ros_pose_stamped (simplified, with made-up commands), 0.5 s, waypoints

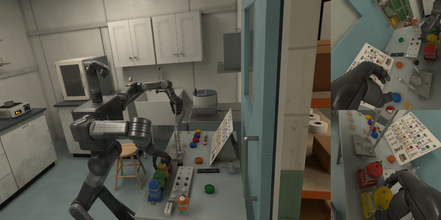R 315 41 92, 1 -1 -100, 71 71 0, 64, tips 15 7 124, 23 86 126, 6 87 125, -10 40 66, -21 39 59. L 351 415 303, 0 0 -100, -77 64 0, 27, tips 15 -26 125, 24 -67 125, 6 -68 125, -10 -40 66, -21 -39 60. Base. Camera 704 -1139 867, -25 91 -32, 97 23 -10
right_pose: {position: {x: 0.3145, y: 0.0413, z: 0.0924}, orientation: {x: 0.383, y: 0.924, z: -0.003, w: 0.006}}
right_gripper: {position: 0.0644}
right_thumb: {thumb_x: 0.0149, thumb_y: 0.0072, thumb_z: 0.1243}
right_index: {index_x: 0.0234, index_y: 0.0865, index_z: 0.1256}
right_middle: {middle_x: 0.0064, middle_y: 0.0868, middle_z: 0.1253}
right_ring: {ring_x: -0.0096, ring_y: 0.0404, ring_z: 0.0657}
right_little: {little_x: -0.0214, little_y: 0.0389, little_z: 0.0594}
left_pose: {position: {x: 0.3511, y: 0.4150, z: 0.3028}, orientation: {x: 0.424, y: -0.906, z: 0.002, w: 0.002}}
left_gripper: {position: 0.0267}
left_thumb: {thumb_x: 0.0147, thumb_y: -0.0259, thumb_z: 0.1248}
left_index: {index_x: 0.0240, index_y: -0.0674, index_z: 0.1254}
left_middle: {middle_x: 0.0062, middle_y: -0.0678, middle_z: 0.1249}
left_ring: {ring_x: -0.0095, ring_y: -0.0399, ring_z: 0.0658}
left_little: {little_x: -0.0211, little_y: -0.0393, little_z: 0.0597}
base: {forward: 0.0000, left: 0.0000, turn_left: 0.000}

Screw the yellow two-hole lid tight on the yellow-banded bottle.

right_pose: {position: {x: 0.3145, y: 0.0433, z: 0.0935}, orientation: {x: -0.159, y: 0.987, z: -0.001, w: -0.001}}
right_gripper: {position: 0.0642}
right_thumb: {thumb_x: 0.0149, thumb_y: 0.0075, thumb_z: 0.1243}
right_index: {index_x: 0.0239, index_y: 0.0871, index_z: 0.1256}
right_middle: {middle_x: 0.0063, middle_y: 0.0868, middle_z: 0.1253}
right_ring: {ring_x: -0.0097, ring_y: 0.0408, ring_z: 0.0651}
right_little: {little_x: -0.0212, little_y: 0.0389, little_z: 0.0595}
left_pose: {position: {x: 0.3513, y: 0.4157, z: 0.3028}, orientation: {x: 0.424, y: -0.906, z: 0.002, w: 0.001}}
left_gripper: {position: 0.0270}
left_thumb: {thumb_x: 0.0148, thumb_y: -0.0259, thumb_z: 0.1248}
left_middle: {middle_x: 0.0062, middle_y: -0.0679, middle_z: 0.1249}
left_ring: {ring_x: -0.0096, ring_y: -0.0398, ring_z: 0.0657}
left_little: {little_x: -0.0209, little_y: -0.0394, little_z: 0.0598}
base: {forward: 0.0000, left: -0.0001, turn_left: 0.000}
